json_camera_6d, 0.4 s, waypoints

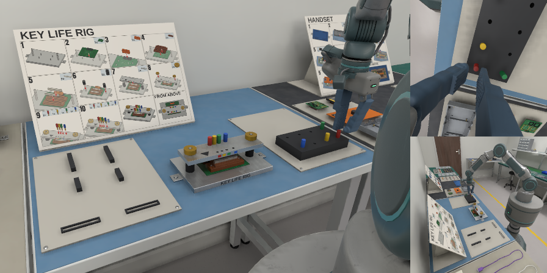R 349 -29 831, -2 89 46, -47 -41 78, 20. Base. Camera 396, 2 -89 -45
{"arm": {"position": [0.349, -0.029, 0.831], "rotation": [-0.884, 0.195, -0.425, -0.467, -0.415, 0.781], "gripper": 0.020}, "base": [0.000, 0.000, 0.000]}

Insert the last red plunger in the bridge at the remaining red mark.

{"arm": {"position": [0.349, -0.014, 0.835], "rotation": [-0.884, 0.195, -0.425, -0.467, -0.416, 0.781], "gripper": 0.020}, "base": [0.000, 0.000, 0.000]}
